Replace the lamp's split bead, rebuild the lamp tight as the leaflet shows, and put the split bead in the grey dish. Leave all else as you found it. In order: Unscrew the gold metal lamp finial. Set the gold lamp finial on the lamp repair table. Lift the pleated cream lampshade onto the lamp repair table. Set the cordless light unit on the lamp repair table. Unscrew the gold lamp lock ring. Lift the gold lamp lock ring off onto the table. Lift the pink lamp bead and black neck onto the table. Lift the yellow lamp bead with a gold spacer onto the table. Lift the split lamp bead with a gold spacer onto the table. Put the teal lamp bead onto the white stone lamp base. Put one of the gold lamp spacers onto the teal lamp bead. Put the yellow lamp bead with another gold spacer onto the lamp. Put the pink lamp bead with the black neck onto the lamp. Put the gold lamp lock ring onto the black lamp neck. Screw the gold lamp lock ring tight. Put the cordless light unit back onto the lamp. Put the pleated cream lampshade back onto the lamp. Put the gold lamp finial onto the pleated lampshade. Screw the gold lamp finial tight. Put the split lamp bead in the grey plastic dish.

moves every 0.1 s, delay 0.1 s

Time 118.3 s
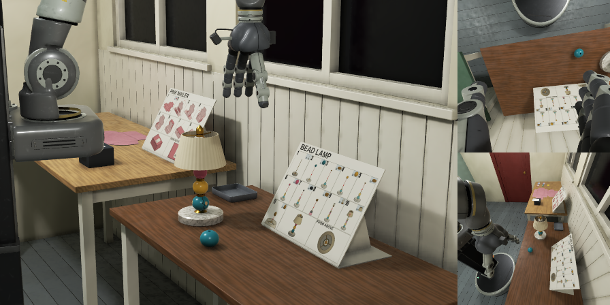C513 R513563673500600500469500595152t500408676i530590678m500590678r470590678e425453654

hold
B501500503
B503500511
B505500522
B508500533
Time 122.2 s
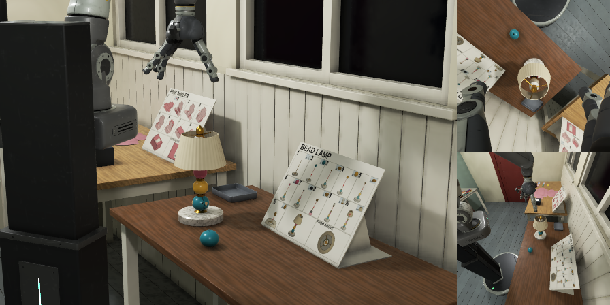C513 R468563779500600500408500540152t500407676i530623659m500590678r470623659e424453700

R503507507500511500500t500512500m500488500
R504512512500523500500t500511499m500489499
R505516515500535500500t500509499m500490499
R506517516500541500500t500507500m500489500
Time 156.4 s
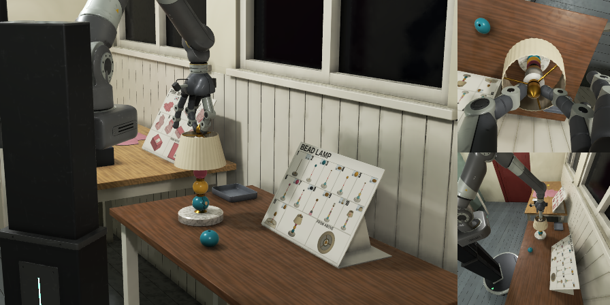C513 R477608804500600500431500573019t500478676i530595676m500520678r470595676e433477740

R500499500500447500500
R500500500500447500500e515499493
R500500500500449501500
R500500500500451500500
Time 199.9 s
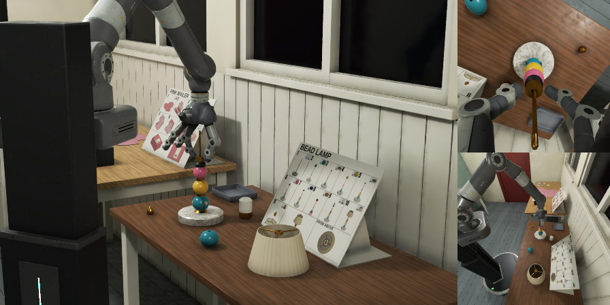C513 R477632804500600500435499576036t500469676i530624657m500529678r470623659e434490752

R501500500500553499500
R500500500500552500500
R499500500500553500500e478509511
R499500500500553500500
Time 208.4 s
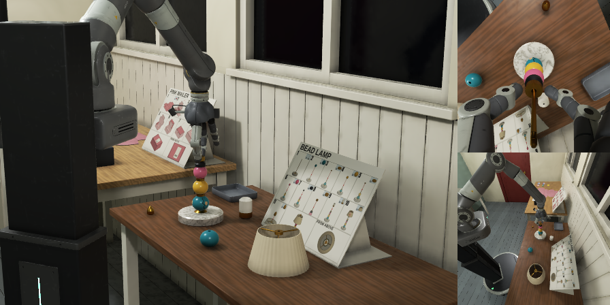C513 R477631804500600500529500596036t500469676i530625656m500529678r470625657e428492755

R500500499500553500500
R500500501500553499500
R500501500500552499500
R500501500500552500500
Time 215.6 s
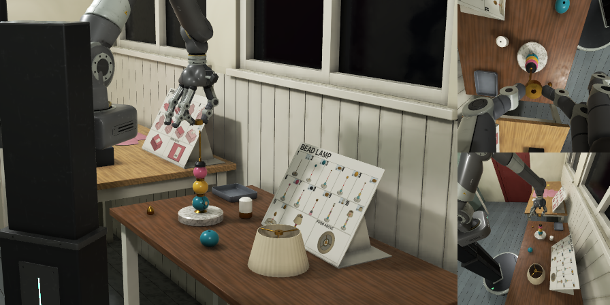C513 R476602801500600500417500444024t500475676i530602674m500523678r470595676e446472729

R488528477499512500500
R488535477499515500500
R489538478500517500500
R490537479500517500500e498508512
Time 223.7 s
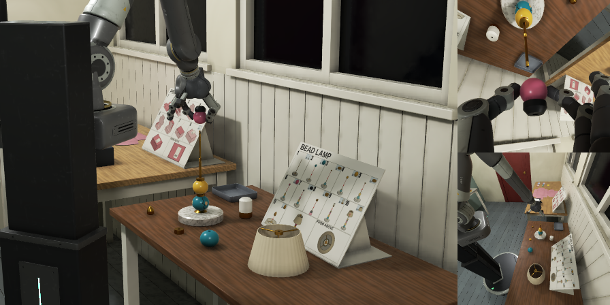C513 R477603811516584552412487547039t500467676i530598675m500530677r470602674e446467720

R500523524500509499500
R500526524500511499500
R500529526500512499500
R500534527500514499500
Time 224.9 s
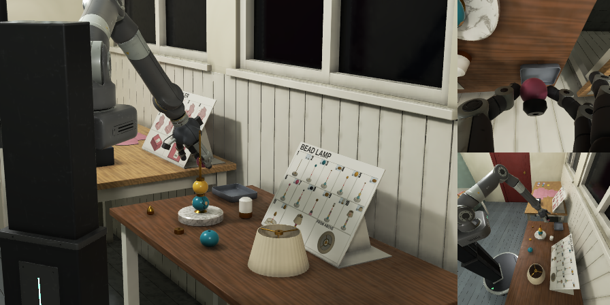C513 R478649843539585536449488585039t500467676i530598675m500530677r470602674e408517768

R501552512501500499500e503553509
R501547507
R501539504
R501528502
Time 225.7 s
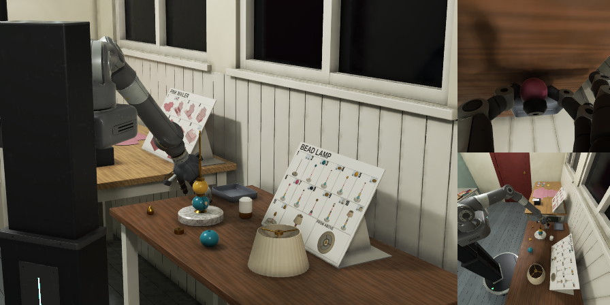C513 R478680850541584535450488586039t500467676i530598675m500530677r470602674e408550772

R500502500m500488497r500506497
R500502500t500504499m500494499r500503499
Rt500499500m500501500r500499500
Rt500498500m500501500r500497502
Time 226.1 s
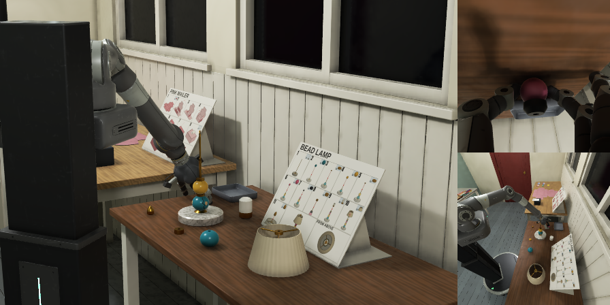C513 R478682850541584535450488586040t500467676i530598675m500530678r470605672e408552772

Rt500496500m500502499
Rt500495500m500503499
Rt500491501i500510494m500507500r500510493
Rt500490501i500515491r500513491
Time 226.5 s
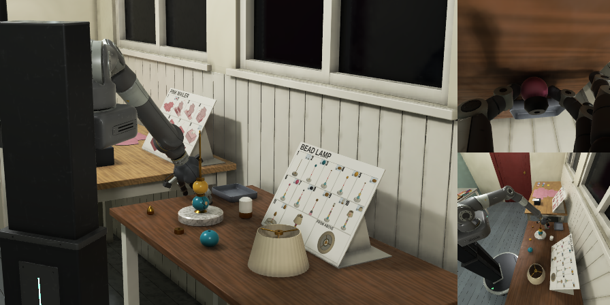C513 R478682850541584536450488586044t500465675i530598675m500533677r470601675e408552772

Rt500489501i500520487r500518487
Rt500490500i500514490r500515489
R501497498t500491500i500510492
R501491498i500505495r500505496
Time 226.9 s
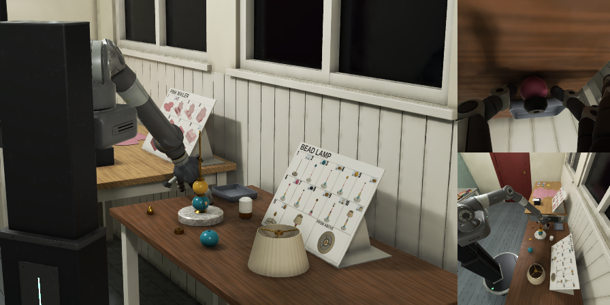C513 R478681850541584536450488586057t500459675i530618663m500539678r470614666e408552772

R500481500t500499500i500508493r500505496
R499474500i500508493m500504500r500505496
R496473498500499500500i500503497r500505496
R493476494500498500500i500502498r500505496
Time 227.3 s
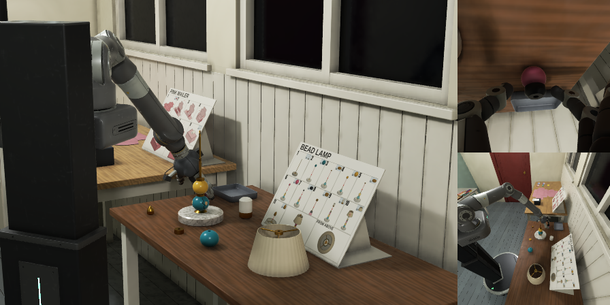C513 R478672850541584536450488586064t500454675i530624658m500541678r470619662e408540772

R486475488500496500500i500501499r500505495
R478471481499493500500
R474469474499491500500r500504496
R473470469500490500500r500503497
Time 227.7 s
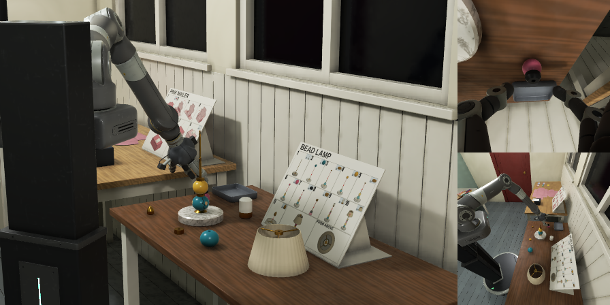C513 R470660843538584539442488581065t500454675i530625657m500543678r470620661e410519769

R475473464499489501500r500503497
R478476460499488501500
R483481455500487500500r500503497e535460476
R489486451500487500500r500506494
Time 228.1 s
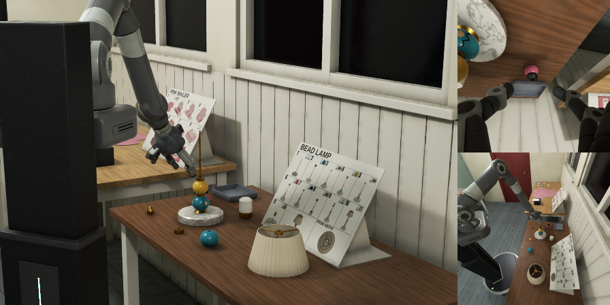C513 R460649829531584545430488571065t500454675i530625657m500543678r470619662e417502762

R497492449499487501500
R504499449499487501500r500507494
R513508450500488501500
R521515453500489501500r500503497
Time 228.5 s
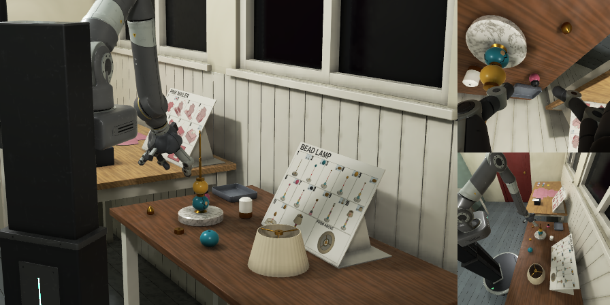C513 R457645807522584550417489555065t500454675i530625657m500543678r470620662e434491752

R525518462499491501500r500503497
R525519473500493501500
R521516485500496501500r500505496
R515510495500498500500
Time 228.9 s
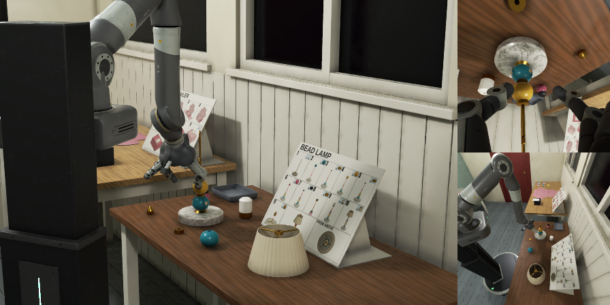C513 R467652791514584552410488543065t500454675i530625657m500543678r470621660e454496747

R508505499r500503497
hold
hold
R503501505
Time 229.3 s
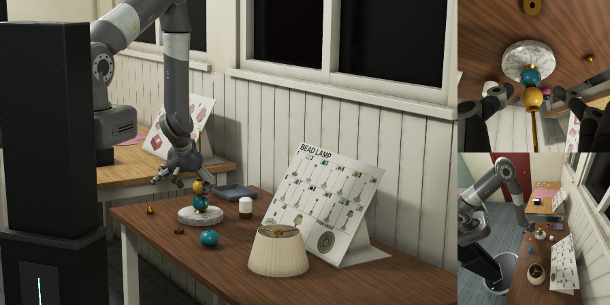C513 R471655789513584553410488541065t500454675i530625657m500543678r470625657e458498746

R505503512
R508505518e505506501
R510505522e506507501
R510504520e503506503
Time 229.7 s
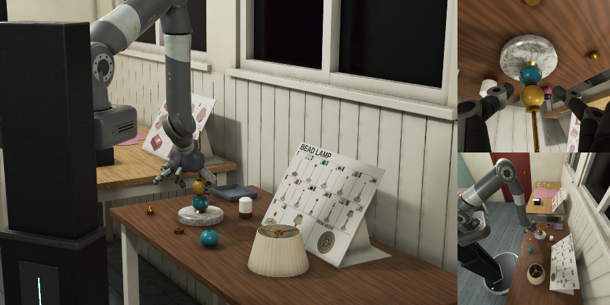C513 R473656794513584553410488541065t500454675i530625657m500543678r470625657e459500746

R507503517e502506503
R505502513500499500500e501505502
R504501509t500504500m500496500
R502501505t500512500m500488500
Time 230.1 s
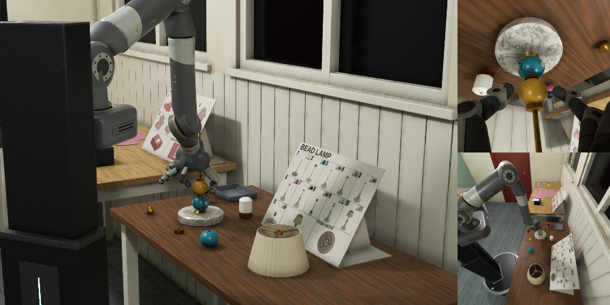C513 R477658802513584553409488541065t500454675i530625657m500543678r470625657e460503748

hold
Rt500512500m500488500
Rt500501500m500499500
Rt500502499i500497502m500493498r500497503
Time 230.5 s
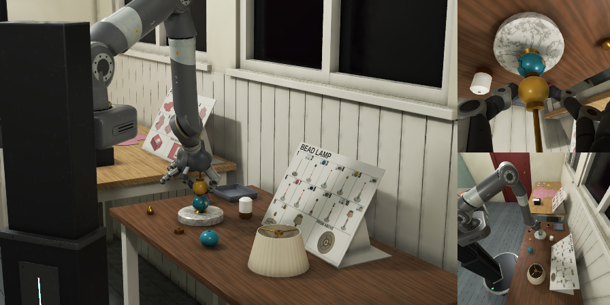C513 R477658803512584553409488540047t500463676i530625657m500534678r470625657e460503748

Rt500506498i500493506m500488496r500493506
Rt500509498i500493506m500485496
Ri500492506m500487497r500492506
R500498499t500510498i500492506m500486497r500492506
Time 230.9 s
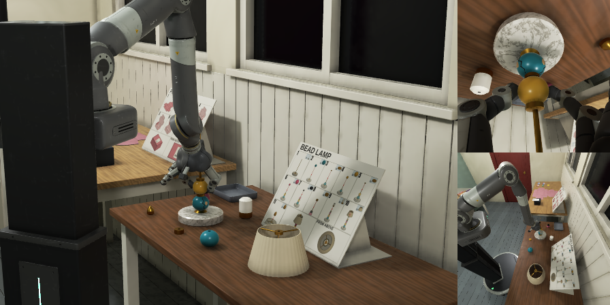C513 R477658803512584553409488540046t500463676i530620661m500532677r470620661e460503748

R500492499i500492506r500492506
R500484500i500492505r500492505
R500473500i500492505m500485496r500492505
R500463499i500492505r500492505
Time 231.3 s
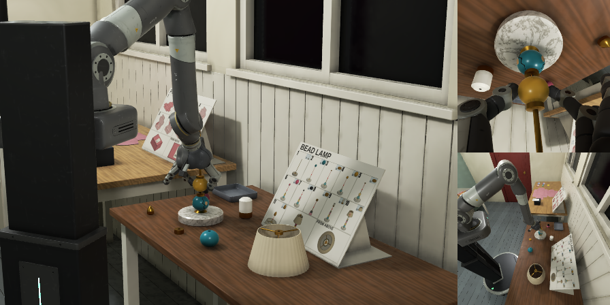C513 R477655803513584553409488541045t500464676i530610668m500532678r470611668e459500746

R500456500i500492505r500492505
R500453500i500492504r500492505
R500452500
R500452500
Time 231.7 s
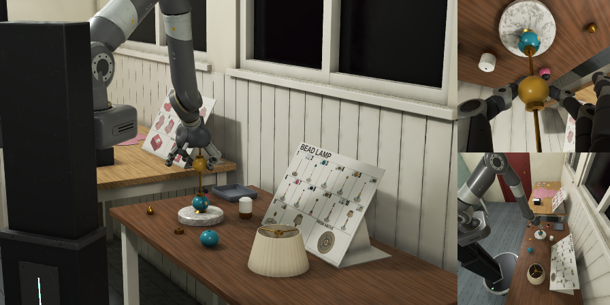C513 R477636803513584553409488540045t500464676i530601674m500532678r470601674e455485737

R500452500i500496501r500499500
R501452500
R501455500
R500460501r500498500
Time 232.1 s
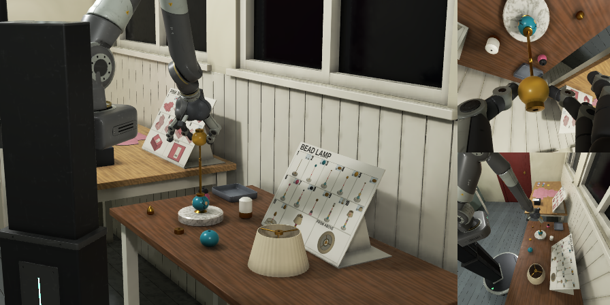C513 R477614803513584553409488541045t500464676i530595676m500532678r470598675e451470721

R496472504
R492485509500501501500r500497501
R488498514500503501500
R486508515500503500500
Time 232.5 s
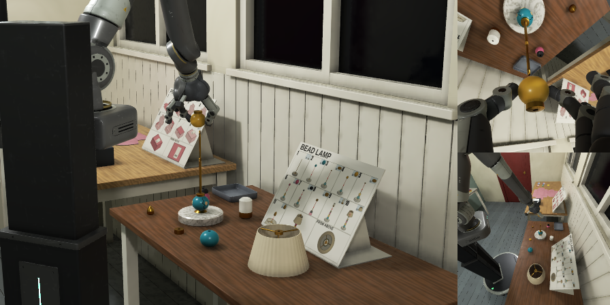C513 R475601805513584552410488542045t500464676i530594676m500532678r470595676e447464714

R484512515500503500500
R485516516500505500500e478508530
R485520515500506500500e476512533
R484523515500506499500e473514534
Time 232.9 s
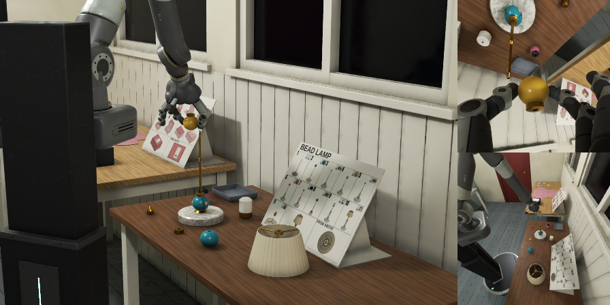C513 R469607811515584552412487546045t500464676i530594676m500532678r470595676e440467723

R483527517500507499500e471519536
R481536519500510499500e466527543
R480544520500512499500e459535547
R480547519500512499500e454540545
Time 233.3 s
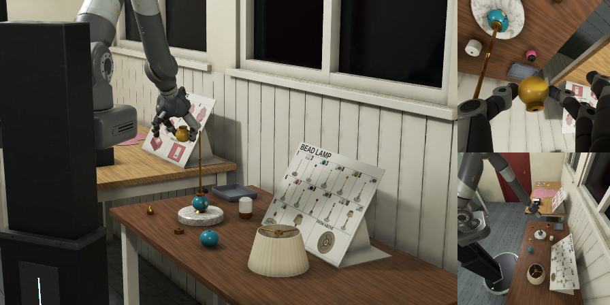C513 R461622820522585548420488559045t500464676i530594676m500532678r470595676e424480745

R481548517500513499500e453545540
R483548515501513499500e453548535
R485550513501512499500
R487551512500512499500
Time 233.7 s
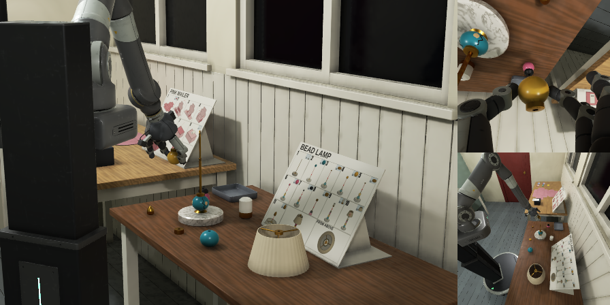C513 R454641827531584544431488572045t500464676i530594676m500532678r470595676e409495758

R489552510500511500500
R491552508500510500500
R495548505500508499500
R496540503501506499500
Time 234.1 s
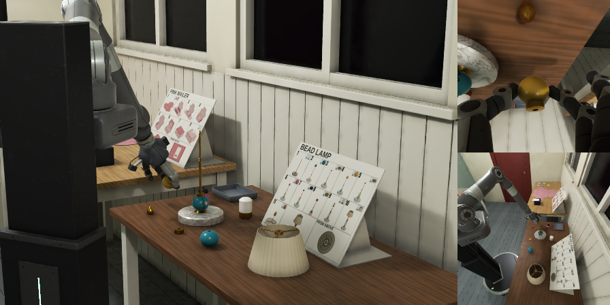C513 R449664832538585538445488583045t500464676i530594676m500532678r470595676e391520767

R498530501501504500500
R500521499
R501513499
R500510499
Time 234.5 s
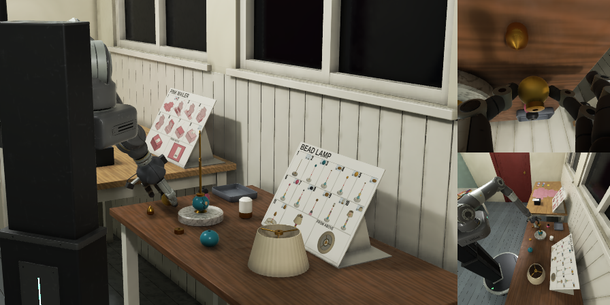C513 R448678833541584535450488586045t500464676i530594676m500532678r470595676e385537769

R500507499
R500503499
R500500500t500505499m500492498
Rt500501500m500499500
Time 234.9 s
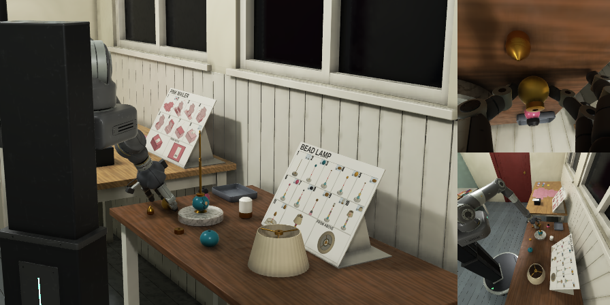C513 R448681833541584536450488586045t500464676i530594676m500532678r470595676e385539769

Rt500499500m500501500
Rt500497500m500502500
Rt500496500m500503500
Rt500492500i500507497m500508500r500507497
Rt500490500i500515492m500508500r500518490
Rt500490500i500522488r500520489
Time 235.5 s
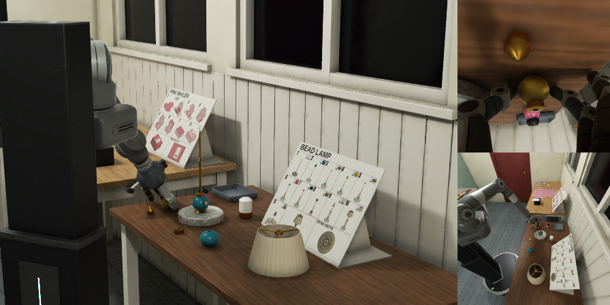C513 R448681833541584536450488586056t500459676i530597675m500539678r470598675e385539769

Rt500491500i500519488r500519488
R500498500i500516489m500501500r500514490
R500492500i500509492r500509493
R501483500t500501500i500506495r500505495
